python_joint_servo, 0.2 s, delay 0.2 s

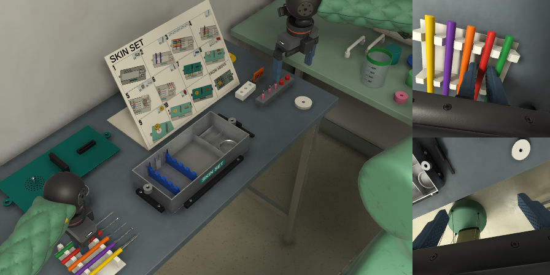R joints 100 65 -89 115 98 -97 51, 679 -353 239, 0 0 -100, 0 -100 0, 110. L joints 74 66 -82 120 -99 88 -25, 651 342 37, 0 0 -100, 98 20 0, 16. Torso joints 646. Camera -65 519 1099, 56 -43 -71, -60 -80 1
right.servo_j([1.751, 1.130, -1.554, 2.013, 1.714, -1.696, 0.893])
right.gripper.move(0.110)
left.servo_j([1.300, 1.152, -1.425, 2.093, -1.723, 1.531, -0.438])
left.gripper.move(0.016)
torso.move(0.646)

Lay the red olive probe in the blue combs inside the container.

left.servo_j([1.300, 1.152, -1.425, 2.092, -1.723, 1.531, -0.448])
left.gripper.move(0.008)
